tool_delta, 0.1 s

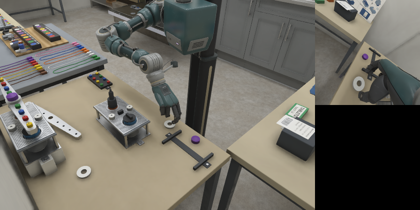R 43 603 727, 0 100 0, 57 0 -82, 57, tips 15 10 125, 24 83 126, 7 83 125, -10 40 66, -21 39 59. Base. Camera 1458, -1 60 80, 100 1 0

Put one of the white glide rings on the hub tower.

R501500522501500490501t500499500i500500500m500500500r500500500l500500500 B500500500
